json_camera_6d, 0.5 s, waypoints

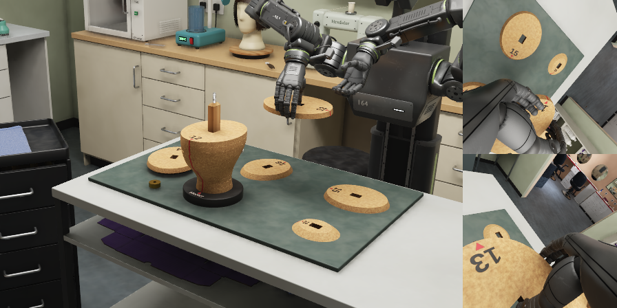R 160 -112 1632, -1 92 38, -32 36 -88, 62, tips 13 1 105, 17 75 106, 3 74 106, -11 71 102, -24 72 91. L 286 -191 1643, -72 18 -67, 1 -96 -27, 46, tips 13 -10 105, 17 -68 105, 3 -68 105, -10 -69 102, -23 -70 91. Base. Camera 1591, 2 -93 -36
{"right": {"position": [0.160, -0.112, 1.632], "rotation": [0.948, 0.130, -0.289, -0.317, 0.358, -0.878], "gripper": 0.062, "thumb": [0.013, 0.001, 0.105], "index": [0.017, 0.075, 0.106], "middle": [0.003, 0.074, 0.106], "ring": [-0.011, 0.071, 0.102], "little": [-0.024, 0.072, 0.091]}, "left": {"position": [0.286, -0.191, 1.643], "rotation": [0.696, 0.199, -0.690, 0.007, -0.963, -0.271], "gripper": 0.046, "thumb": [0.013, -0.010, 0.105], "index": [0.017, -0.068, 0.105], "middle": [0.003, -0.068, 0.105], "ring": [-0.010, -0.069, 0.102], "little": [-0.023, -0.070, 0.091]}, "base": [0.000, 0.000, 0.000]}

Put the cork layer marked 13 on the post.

{"right": {"position": [0.166, -0.161, 1.549], "rotation": [0.595, 0.303, -0.745, -0.804, 0.213, -0.555], "gripper": 0.047, "thumb": [0.013, 0.015, 0.105], "index": [0.017, 0.069, 0.106], "middle": [0.003, 0.070, 0.105], "ring": [-0.010, 0.069, 0.102], "little": [-0.024, 0.073, 0.091]}, "left": {"position": [0.286, -0.191, 1.643], "rotation": [0.693, 0.197, -0.694, 0.004, -0.963, -0.270], "gripper": 0.045, "thumb": [0.013, -0.010, 0.105], "index": [0.017, -0.068, 0.105], "middle": [0.003, -0.068, 0.105], "ring": [-0.010, -0.069, 0.102], "little": [-0.023, -0.070, 0.091]}, "base": [0.000, 0.000, 0.000]}
